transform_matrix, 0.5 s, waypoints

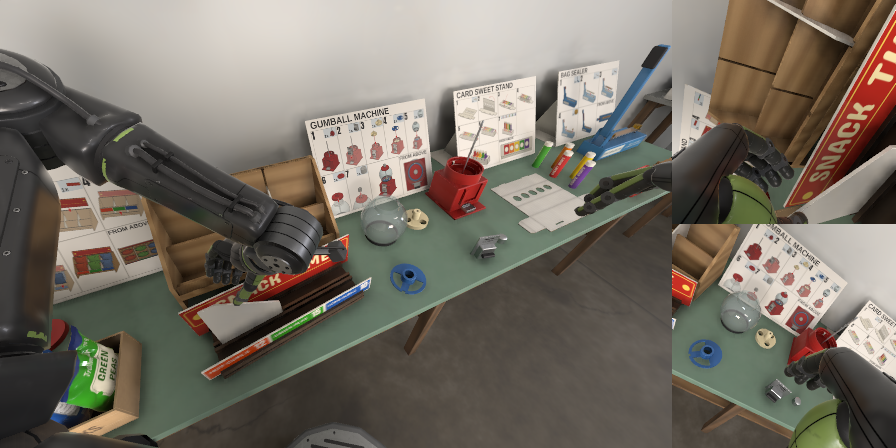R 378 -323 337, 0 1 -100, 89 46 0, 96, tips 15 -12 123, 21 106 124, 4 106 125, -13 107 122, -28 104 102. L 318 228 171, -35 41 -84, -81 -59 5, 32, tips 15 -23 125, 21 -70 126, 4 -71 125, -13 -71 122, -28 -72 109. Base. Head 9 45. Camera 102 11 582, 70 11 -71, 16 -99 0
right matrix: -0.455 0.890 -0.003 0.378 0.890 0.455 0.015 -0.323 0.014 0.004 -1.000 0.337; gripper: 0.096; thumb: 0.015 -0.012 0.123; index: 0.021 0.106 0.124; middle: 0.004 0.106 0.125; ring: -0.013 0.107 0.122; little: -0.028 0.104 0.102
left matrix: 0.476 -0.807 -0.351 0.318 -0.699 -0.589 0.406 0.228 -0.534 0.052 -0.844 0.171; gripper: 0.032; thumb: 0.015 -0.023 0.125; index: 0.021 -0.070 0.126; middle: 0.004 -0.071 0.125; ring: -0.013 -0.071 0.122; little: -0.028 -0.072 0.109
base: 0.000 0.000 0.000
head: 0.158 0.787

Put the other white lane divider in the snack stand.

right matrix: -0.454 0.891 -0.006 0.378 0.891 0.454 0.015 -0.323 0.016 0.002 -1.000 0.337
left matrix: 0.470 -0.811 -0.348 0.304 -0.704 -0.582 0.408 0.240 -0.533 0.053 -0.844 0.131; gripper: 0.015; thumb: 0.015 -0.032 0.125; index: 0.021 -0.057 0.126; middle: 0.004 -0.061 0.125; ring: -0.013 -0.059 0.122; little: -0.028 -0.063 0.109
base: 0.000 0.000 -0.001
